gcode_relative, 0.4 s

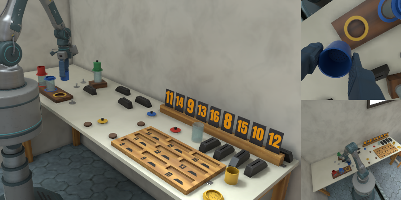R 391 141 172, 1 -1 -100, 64 76 0, 52. Base. Camera -262 -1631 740, 55 75 -37, 81 -58 3

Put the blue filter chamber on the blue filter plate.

G91 G1 X-19.0 Y93.8 Z10.1 A0.0 B0.0 C0.0 S48.9
